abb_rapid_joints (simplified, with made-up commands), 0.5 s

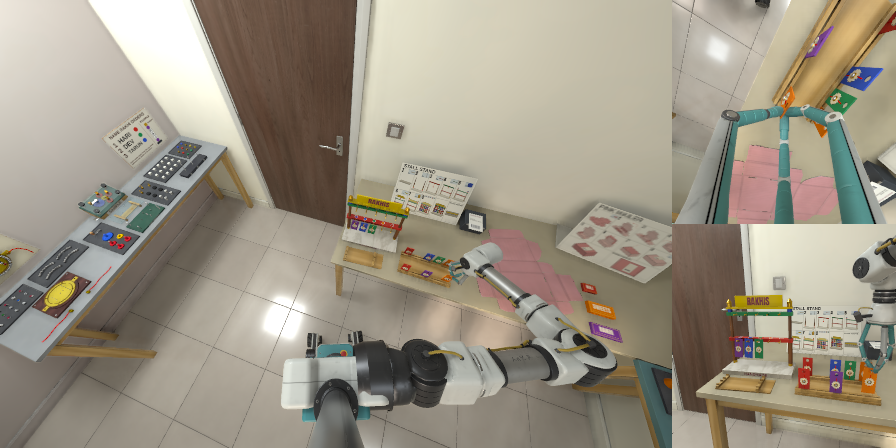R joints 59 92 -85 107 80 -63 39, 390 -599 120, 4 -2 -100, 94 -35 5, 1, tips 0 -7 200, 4 4 199, -6 4 199. Torso joints 464. Base. Camera 45 -15 1195, 53 -1 -85, -3 -100 -1
MoveAbsJ [59.1,91.8,-84.8,107.4,80.3,-63.1,38.7], v10, fine, tool0;
g_MoveTo 1.0;
Set_thumb [0.0,-6.9,199.8];
Set_index [4.4,4.5,199.5];
Set_middle [-6.2,4.2,198.9];
Set_torso [464.4];
Set_base [0.0,0.0,0.0];

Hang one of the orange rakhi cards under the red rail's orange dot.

MoveAbsJ [60.2,85.7,-81.7,118.1,69.6,-67.3,55.7], v300, fine, tool0;
g_MoveTo 0.0;
Set_thumb [0.0,3.1,196.3];
Set_index [-3.1,-5.0,195.5];
Set_middle [0.0,-3.4,195.8];
